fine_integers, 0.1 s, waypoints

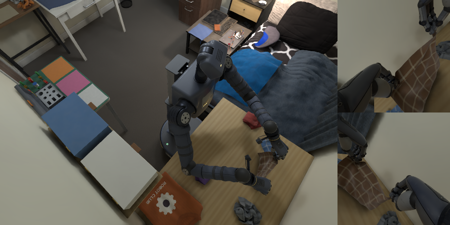R 634 -206 218, 25 10 -96, 89 36 27, 0, tips 14 52 119, 21 56 125, 4 54 124, -13 51 122, -27 53 109. L 642 5 179, 25 -8 -96, -92 30 -26, 0, tips 17 -52 120, 18 -58 126, 3 -52 124, -13 -49 121, -27 -51 109. Base. Camera 301 -566 1310, -29 33 -90, 79 62 -3
63356,-20574,21786,16549,24638,3325,0,1396,5199,11896,2062,5557,12490,442,5388,12387,-1265,5057,12196,-2714,5288,10902,64227,526,17948,-17432,24000,-3196,0,1651,-5164,12000,1845,-5798,12633,335,-5236,12432,-1292,-4902,12136,-2719,-5133,10909,0,0,0

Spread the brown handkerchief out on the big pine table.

55750,-20645,17587,17188,24887,2304,0,1851,6872,10965,1965,3925,11770,491,4690,12066,-1266,5138,12197,-2703,5286,10903,57317,549,14055,-17530,24667,-2210,0,1903,-7061,10914,1961,-3621,11729,443,-4555,12100,-1289,-4884,12131,-2708,-5131,10910,6,0,-3
